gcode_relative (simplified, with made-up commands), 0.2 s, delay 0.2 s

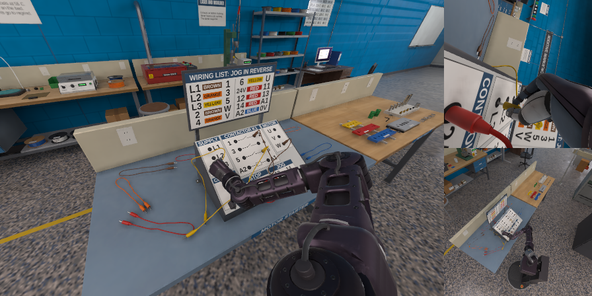R 491 -405 168, 61 -73 -32, 79 52 32, 1, tips 17 31 105, 14 51 106, 5 37 53, -8 36 47, -18 35 43. Base. Head -43 35. Camera 114 -64 610, 60 -56 -58, -69 -73 0

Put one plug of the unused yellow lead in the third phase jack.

G91 G1 X-0.1 Y0.3 Z-1.5 A0.0 B0.0 C0.0 S0.0
